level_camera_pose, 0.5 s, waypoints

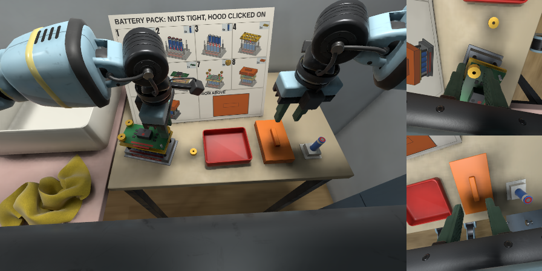R 209 369 291, 0 100 1, 100 -1 6, 36. L -97 405 280, 0 100 1, -10 1 -100, 29. Base. Head -3 58. Camera 1300, 0 84 54, 100 0 0
R552592323500600501600499506036 L476601320500600501490501400029 B500500500 E500500

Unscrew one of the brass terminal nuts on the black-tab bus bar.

L476601320500600501405500468029 E500499
